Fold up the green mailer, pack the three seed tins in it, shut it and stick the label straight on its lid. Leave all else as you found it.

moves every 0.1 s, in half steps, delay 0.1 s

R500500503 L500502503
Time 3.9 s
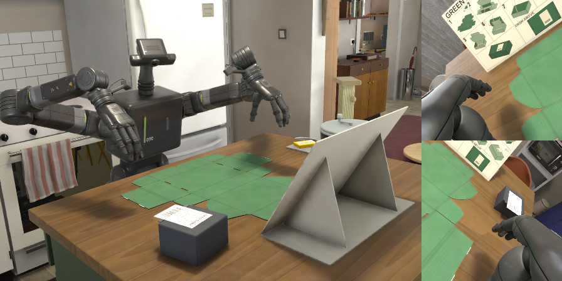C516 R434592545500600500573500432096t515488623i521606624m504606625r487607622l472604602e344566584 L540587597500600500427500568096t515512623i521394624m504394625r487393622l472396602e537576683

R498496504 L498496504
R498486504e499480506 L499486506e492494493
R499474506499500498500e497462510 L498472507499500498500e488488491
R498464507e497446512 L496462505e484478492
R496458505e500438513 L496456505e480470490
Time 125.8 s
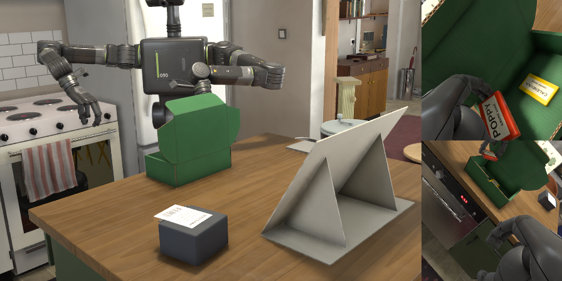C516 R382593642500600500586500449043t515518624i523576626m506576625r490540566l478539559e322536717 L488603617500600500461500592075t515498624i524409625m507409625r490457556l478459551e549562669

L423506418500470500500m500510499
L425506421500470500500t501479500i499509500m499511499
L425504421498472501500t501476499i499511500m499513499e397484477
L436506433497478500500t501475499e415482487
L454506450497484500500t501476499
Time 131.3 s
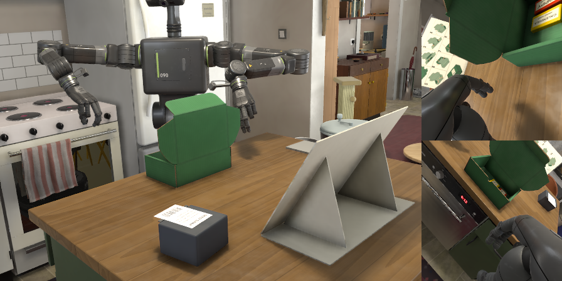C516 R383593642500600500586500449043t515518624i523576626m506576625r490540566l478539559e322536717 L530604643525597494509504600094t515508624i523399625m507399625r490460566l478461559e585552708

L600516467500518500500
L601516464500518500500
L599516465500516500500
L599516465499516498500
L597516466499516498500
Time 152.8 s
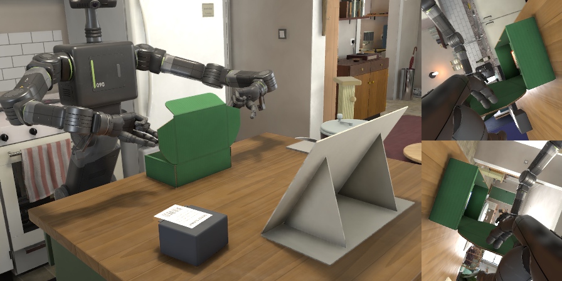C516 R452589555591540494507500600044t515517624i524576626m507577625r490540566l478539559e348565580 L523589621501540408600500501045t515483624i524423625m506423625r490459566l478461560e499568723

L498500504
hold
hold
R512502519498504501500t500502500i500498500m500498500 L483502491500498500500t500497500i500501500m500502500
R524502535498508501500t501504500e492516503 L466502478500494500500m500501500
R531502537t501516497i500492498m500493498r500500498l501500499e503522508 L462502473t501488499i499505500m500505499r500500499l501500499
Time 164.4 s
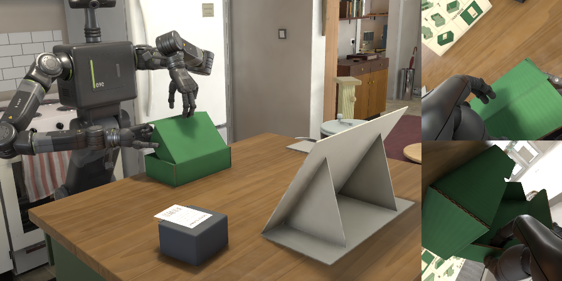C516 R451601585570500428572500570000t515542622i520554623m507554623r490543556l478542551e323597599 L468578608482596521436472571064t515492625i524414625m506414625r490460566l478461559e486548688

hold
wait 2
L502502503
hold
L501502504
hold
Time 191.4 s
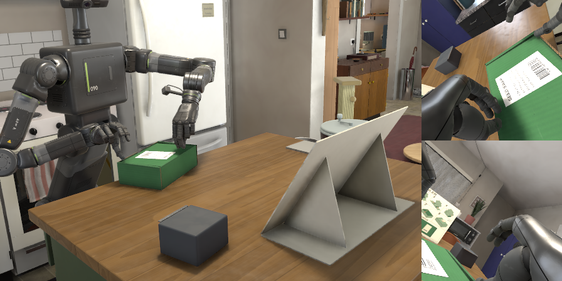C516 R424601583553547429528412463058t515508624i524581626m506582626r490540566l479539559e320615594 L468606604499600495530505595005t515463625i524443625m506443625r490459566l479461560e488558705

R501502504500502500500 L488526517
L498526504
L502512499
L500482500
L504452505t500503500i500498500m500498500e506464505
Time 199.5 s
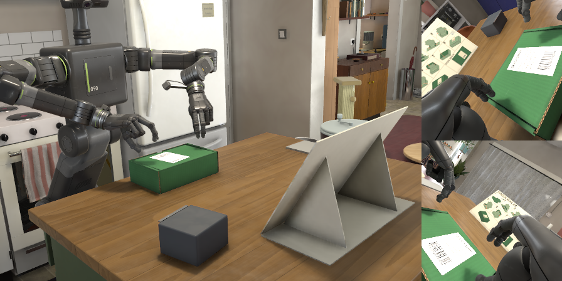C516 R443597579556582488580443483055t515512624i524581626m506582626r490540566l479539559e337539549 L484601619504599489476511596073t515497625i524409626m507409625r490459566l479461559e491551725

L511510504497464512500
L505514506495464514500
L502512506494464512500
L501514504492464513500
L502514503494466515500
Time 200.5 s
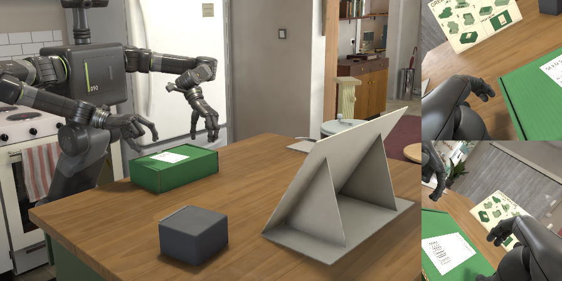C516 R443597579556582488580443483055t515512624i524581626m506582626r490540566l479539559e337538549 L486606620491598481427507568073t515497625i524409626m507409625r490459566l479461559e490559724

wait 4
R499500506 L499500506
hold
hold
hold
R513514518 L493526500e499504496
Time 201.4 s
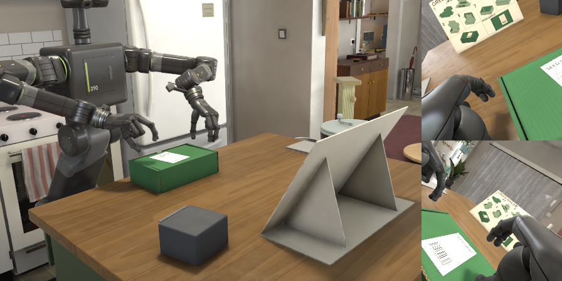C516 R443597579556582488580443483055t515512624i524581626m506582626r490540566l479539559e338538549 L486606620491598480427507568073t515497625i524409626m507409625r490459566l479461559e490560725

R527528532 L488550497e498516494
R530532533e559516495 L488548494
R523526523e536526498 L490530493
R512524516 L490514497
R503522510
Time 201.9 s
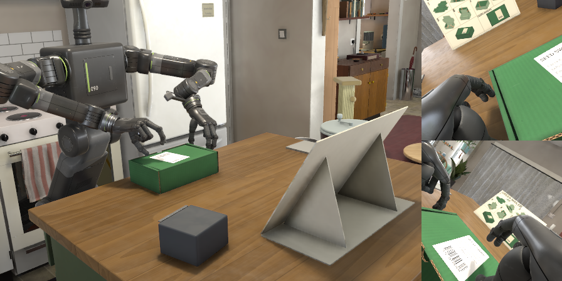C516 R449602585556582488580443483055t515512624i524581626m506582626r490540566l479539559e349542548 L484614619491598480427507568073t515497625i524409626m507409625r490459566l479461559e489563722

R503514508
R506506508
R507504510
R507504510
R510504510t502499501
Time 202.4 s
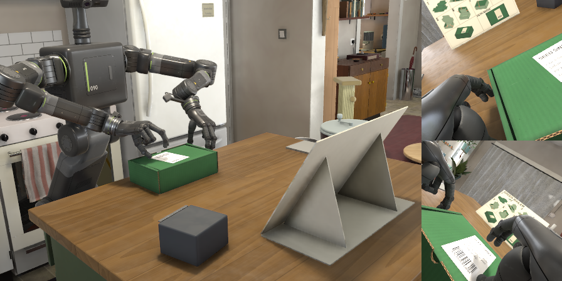C516 R450605587556582488580443483054t513512624i524581626m506582626r490540566l479539559e353544548 L483614619491598480427507568074t515497625i523408625m507409625r490459566l479461559e489563722

R510504510
Rt505500501
Rt507501501
R504508505t508502501 Li501502500
Rt509502501
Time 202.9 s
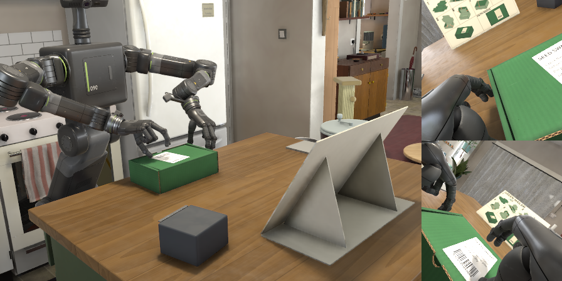C516 R451604588555582488581443484056t510510624i524581626m506582626r490540566l479539559e355544548 L483614619491598480427507568074t515497625i523408625m507409625r490459566l479461559e489563722

Rt510502501
R505508506t511503501
R507506510t511503500 Li502502500
R507506510t512503500
R507506510t512503500
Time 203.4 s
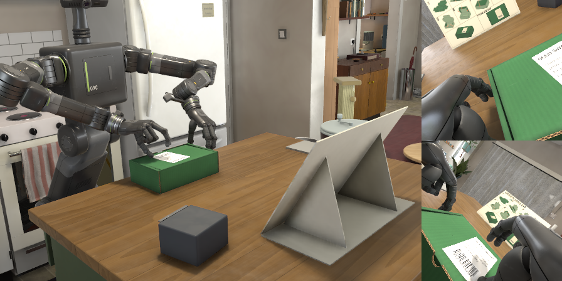C516 R452604588555582488581443484056t511511624i524581626m506582626r490540566l479539559e356544548 L484614619491598481427507568074t514497625i523408625m507409625r490459566l479461559e489563722

Rt513503500
Rt513504500 Lt502500499
Rt514505500 Li503503500
Rt514505500
Rt514505500 L494502499498502501500t503501500
Rt514506500 Li503503501
R504504509t514506500 Lt504501501
R506504511 L492502496i503503501
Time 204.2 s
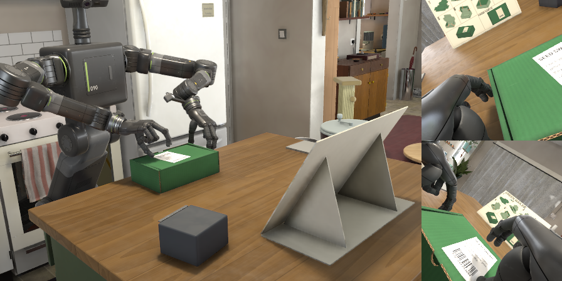C516 R452605588555583487581444484056t513510624i524581626m506582626r490540566l479539559e356544548 L484615619491598480426507567074t514498624i523408625m507409625r490459566l479461559e489564723

Rt515507500 L489502496
R507504510 Lt505500500i503503500
L489502496
R506504511t516509500
Lt506500501
Rt517510500 Li504503501
Rt517511500 Lt507500501
R500504507t517512499 L493502500
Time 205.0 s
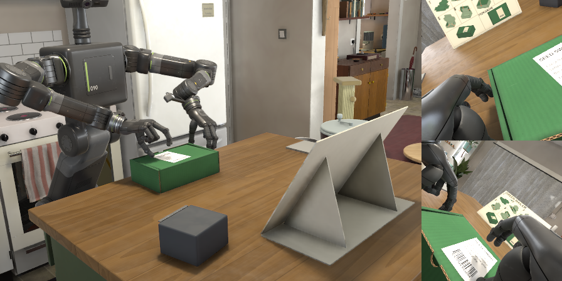C516 R452604589555583487581444484058t513509624i524581626m506582626r490540566l479539559e357543548 L484614619492598481426507567074t513498625i523409625m507409625r490459566l479461559e489564722

R496502501 L497500502t504499500i502504500m500503500
R494490499t516512499 L498488504t502494500i500508500m500508500
R490474497502502496500e487466500 L497468502t501490500i500510500m500512500
R476466491498510491500t509510499e474480499 L494440499499508498500t502489500i500511500m500512500
R462468483495520486500t506505499e455518497 L494426492500514497500t502490500i500511500m500512500
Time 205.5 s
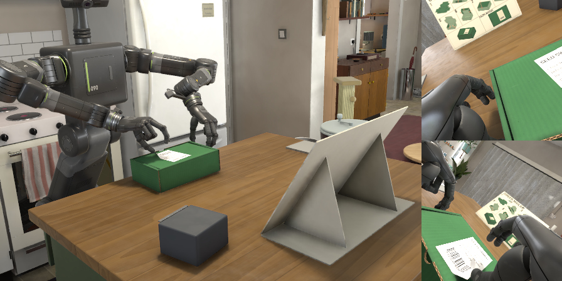C516 R450601587556582487580442484049t527518624i524581626m506582626r490540566l479539559e354541548 L485610620491598480427507568060t514492625i524416626m506418625r490459566l479461559e490562724

R452480476492528483500t501500500e453542498 L491448482501522494500t501490500i500511500m500512500
R451490475489530483500t494498500e464548499 L485482471501532494500t500490500i500512500m500505500
R452496476487532482500t488493501e477550500 L483500468501536494500t500490500i500506500m500505500
R453498478487532482500t487492501 L486504468502536493500t500500499m500502500
R453498478489530483500t490494500 L484504469501536492500t501487497i499508498m500510498r500500499l500500499
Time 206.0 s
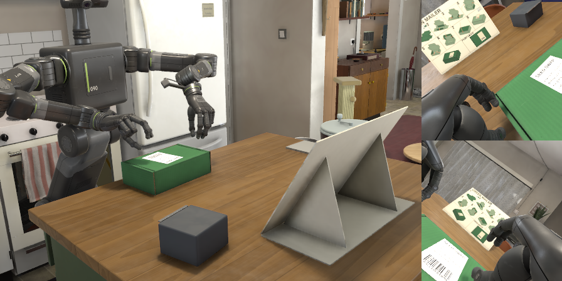C516 R438596580561571465564429470050t522516624i524581626m506582626r490540566l479539559e345551548 L482601613491598484448509585032t515477625i524431626m506430625r490459566l479461559e491555720

R454496480489530483500e492540506 L484502469500536493500t500498500i500502500m500502500r500501500l500500501
R453496478487532482500e488550507 L483502471501536494500t500493499i500505499m500503499l501500500
R453498478488532484500e492548509 L483502471501536494500t501483495i499508498m499507497r500500498l501500498
R453498478489530483500e494542512 L483504471501536492500t500501500i500499500m500498500r500500501l501500500
R457498480489528483500e490538510 L485502471501536492500t499505502l500500501
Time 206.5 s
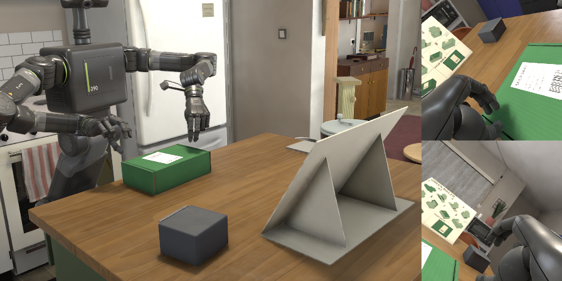C516 R425594572558556441542418462054t515512624i524581626m506582626r490540566l479539559e342563550 L477602604492599488480510597010t516464622i523439624m506439623r490460564l479461558e490554712

R464498482489524486500e490536513 L485502471500536493500t499511503
R473500488493520490500e488528507 L484502472500536493500m500497501
R485500494 L483502471501536492500i500499500
R496502501499504498500 L484502472502536493500
R500502503 L484504472502536493500
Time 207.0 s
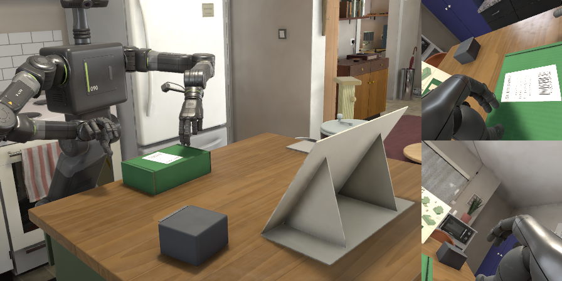C516 R418593568552547429528412462054t515512624i524581626m506582626r490540566l479539559e340571552 L473602595496600492514509599025t515473624i523433625m506433625r490460566l479461560e488554702

L484504472501536492500
L481504469501538492500
L483502471500536493500
L483502471500534493500
L485504474501532494500
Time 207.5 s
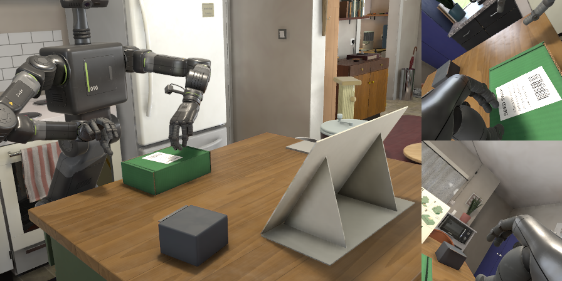C516 R418593568552547429527412462054t515512624i524581626m506582626r490540566l479539559e340571552 L469602587500600494546506589025t515473624i523433625m506433625r490460566l479461560e483557689

L489516483502522496500e479500466
L493528490500512497500e486504478
L496536498499506498500e492512489
L500536503
L500522503
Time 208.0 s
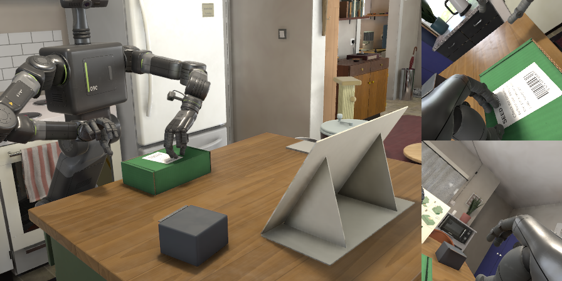C516 R418593568552547429527412462054t515512624i524581626m506582626r490540566l479539559e340571552 L467608583502600494559504581025t515473624i523433625m506433625r490460566l479461560e478559681

L500510503
L500496503
L496482505
L474478525
L452490546
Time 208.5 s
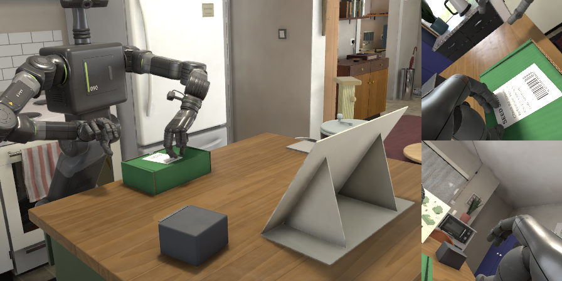C516 R418593567552547429528412461054t515512624i524581626m506582626r490540566l479539559e340571552 L466607583502600494559503581026t515474624i523433625m506433625r490460566l479461560e478559681

L463510541
L485526519
L497526502e499502498
L500518500
hold
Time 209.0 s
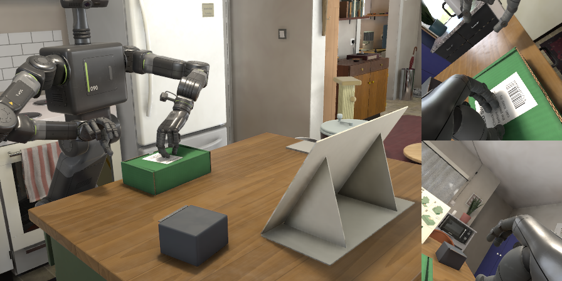C516 R418593568552547429528412462054t515512624i524581626m506582626r490540566l479539559e340571552 L460609589502600494559504581027t516474624i523433625m506433625r490460566l479461560e482560687

L500510503
L501496502
L496482505
L474478525
L452488546
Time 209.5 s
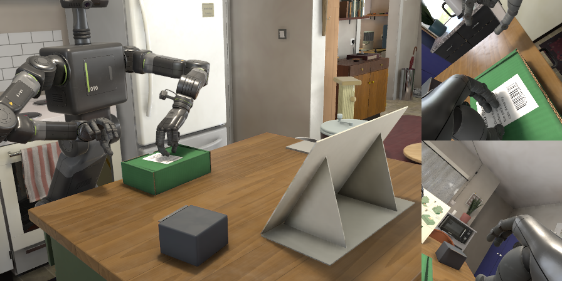C516 R418593567552547429528412461054t515512624i524581626m506582626r490540566l479539559e340571552 L459607590502600494559504581026t515474624i523433625m506433625r490460566l479461560e482559687

L462510539
L486524518
L500526503
R500502500 L502518499
hold
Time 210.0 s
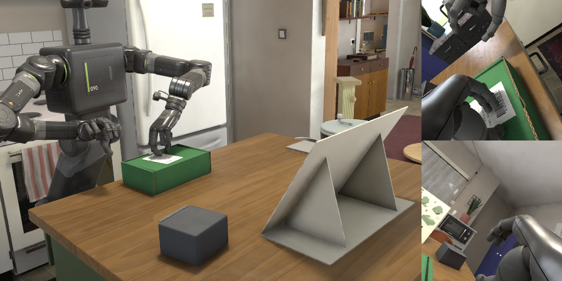C516 R418593568552547429528412462054t515512624i524581626m506582626r490540566l479539559e340571552 L453609596502600494559504581026t516474624i523433625m506433625r490460566l479461560e484560692

L500504503
L500478503
L503448508500498500500t499503500i500496500m500496500e509460508
L522436529498488501500t500509500i500490500m500491500
L540448553500476503500t500514500i500486500m500486500
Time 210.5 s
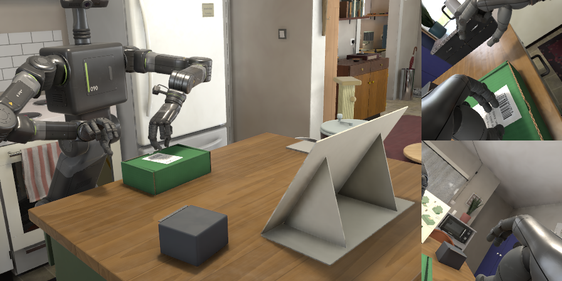C516 R418593567552547429528412461054t515512624i524581626m506582626r490540566l479539559e340571552 L454602596502600494557504582029t515475624i523431625m506431625r490460566l479461560e485556693

L552468568498470504500
L557482575498466504500
L557490575498464504500e516482591
L557490575498464504500e510480593
L556492573498466504500e504486595
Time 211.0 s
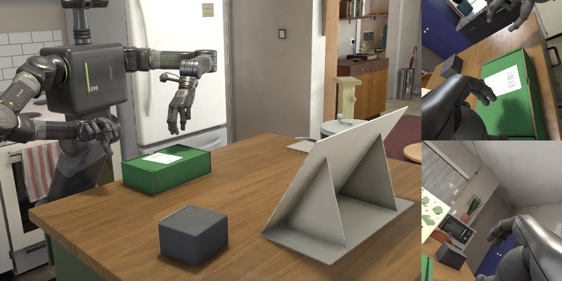C516 R418593568552547429528412462054t515512624i524581626m506582626r490540566l479539559e340572552 L468595614501600493530507595054t515488624i523419625m506418625r490460566l479461560e491550714

L554492572498466504500e499488584
L545496559500472503500
L534496545500480503500
L515496523
L503500508500498500500
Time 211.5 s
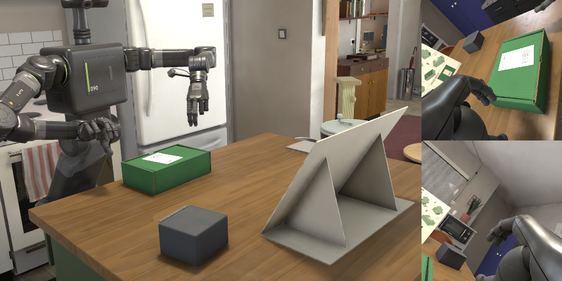C516 R418593568552547429528412462054t515512624i524581626m506582626r490540566l479539559e340571552 L480593630499600491506509599055t515488624i523419625m506418625r490460566l479461560e490548735

hold
hold
hold
hold
L488508471502508499500t500493500i500506500m500505500
L474514439502516499500t500488500i500511500m500511500
